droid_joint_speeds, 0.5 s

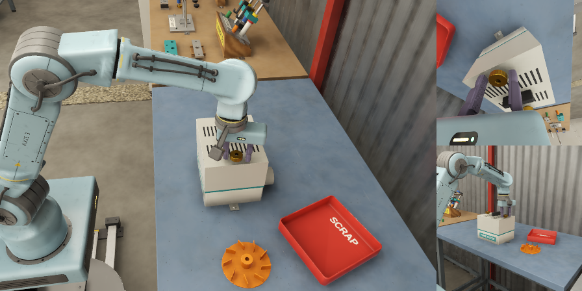R joints 16 22 17 86 -32 87 -97, 563 -28 165, 0 0 -100, -96 27 0, 39. Torso joints 394. Base. Camera 437 -581 715, 13 72 -68, 99 -15 3

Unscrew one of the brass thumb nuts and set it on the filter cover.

[-0.30, 0.04, -0.36, -0.10, 0.13, 0.04, 1.83, 0.45, 0.000, 0.000, 0.000, 0.000]
